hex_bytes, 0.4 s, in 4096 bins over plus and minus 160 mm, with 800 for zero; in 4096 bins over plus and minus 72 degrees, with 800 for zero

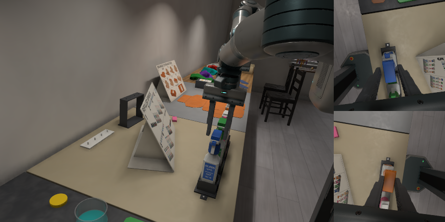R 334 281 1038, 8 99 8, 93 -5 -37, 29. L 200 332 690, 0 100 0, -93 0 36, 45. Base. Camera 563, 3 36 93, 100 -9 0

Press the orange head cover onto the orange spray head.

7E27EF8EC800800800DAA833800618800800800A5D800800800
